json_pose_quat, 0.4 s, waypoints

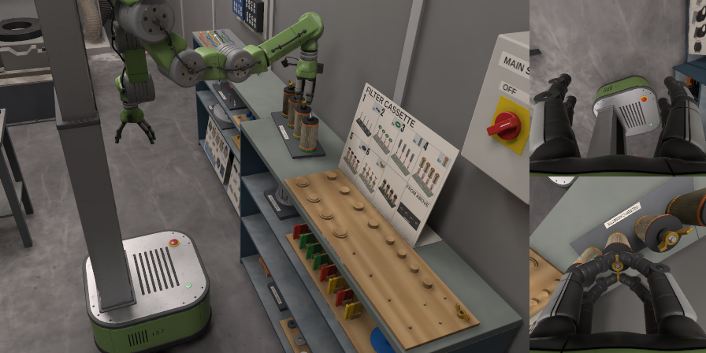R 621 -40 924, 0 0 -100, 59 81 0, 0, tips 18 -8 146, 18 7 146, -18 8 146, -18 -7 146. L 74 433 606, 0 0 -100, 93 -36 0, 126, tips 18 74 147, 18 -74 147, -18 -74 147, -18 74 147. Base. Camera -78 -1370 1622, 32 76 -57, 93 -37 3
{"right": {"position": [0.621, -0.040, 0.924], "rotation": [0.001, 0.312, 0.950, 0.002], "gripper": 0.000, "thumb": [0.018, -0.008, 0.146], "index": [0.018, 0.007, 0.146], "middle": [-0.018, 0.008, 0.146], "ring": [-0.018, -0.007, 0.146]}, "left": {"position": [0.074, 0.433, 0.606], "rotation": [0.002, 0.825, 0.564, 0.000], "gripper": 0.126, "thumb": [0.018, 0.074, 0.147], "index": [0.018, -0.074, 0.147], "middle": [-0.018, -0.074, 0.147], "ring": [-0.018, 0.074, 0.147]}, "base": [0.000, 0.000, 0.000]}

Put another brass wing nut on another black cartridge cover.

{"right": {"position": [0.621, -0.039, 0.928], "rotation": [0.002, 0.311, 0.950, 0.002], "thumb": [0.018, -0.009, 0.146], "index": [0.018, 0.008, 0.146], "middle": [-0.018, 0.009, 0.146], "ring": [-0.018, -0.008, 0.146]}, "left": {"rotation": [0.002, 0.826, 0.564, 0.001]}}
